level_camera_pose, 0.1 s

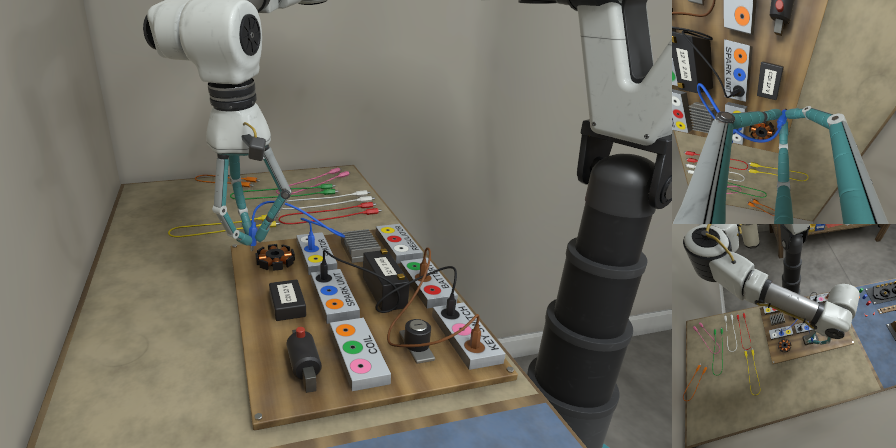R -127 354 678, 3 100 9, -100 2 6, 6, tips 0 -10 198, 7 5 199, -9 4 200. Base. Camera 474, 0 44 90, 100 0 0
R468588420503600509400502506006t500500500i500500500m500500500 B500500500

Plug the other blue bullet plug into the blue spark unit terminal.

R485590420505597523402509485008t500513496i485490493m519486491
